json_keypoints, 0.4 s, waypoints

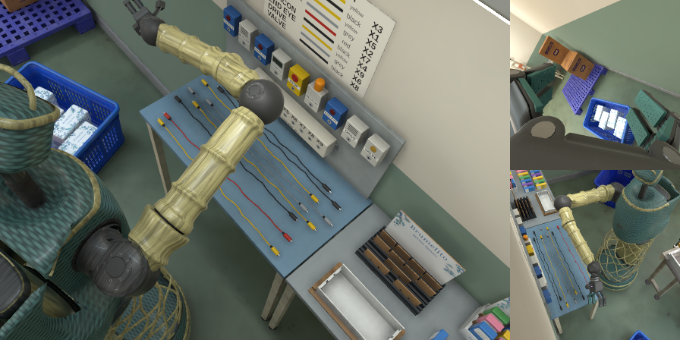R 768 390 1178, 46 77 -44, 13 -55 -82, 112. Base. Camera -40 -597 2272, 43 24 -87, 58 -81 6
{"arm": {"points": [712.2, 298.4, 1231.3, 759.3, 427.0, 1232.3, 776.7, 353.8, 1124.0]}, "base": [0.0, 0.0, 0.000]}

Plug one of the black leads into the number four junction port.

{"arm": {"points": [743.8, 280.3, 1211.5, 752.8, 416.0, 1227.8, 810.2, 360.6, 1122.7]}, "base": [0.4, 0.0, -0.001]}
